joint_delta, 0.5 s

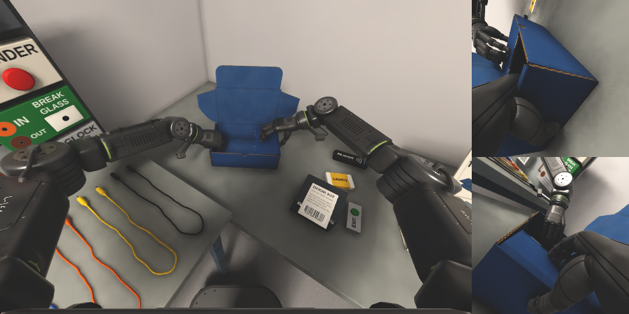R joints 64 33 -65 57 123 -68 -80, 597 -132 73, 3 35 -94, 6 93 35, 62, tips 12 2 105, 18 78 105, 3 76 105, -10 77 103, -23 76 91. L joints 74 34 -93 77 102 -33 -69, 611 79 21, 43 -3 -90, 2 100 -2, 5, tips 9 -30 103, 17 -46 104, 3 -48 104, -11 -48 102, -23 -49 92. Torso joints 678. Base. Head 0 50. Camera 125 -1 545, 65 0 -76, 0 -100 0

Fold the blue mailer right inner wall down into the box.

R506491489488486499505498t500502500i500499500m500500500r500498500l500497500 L475494510479515509458495t506481493i500507498m500501500r500503499l500501500 T499 B500500500
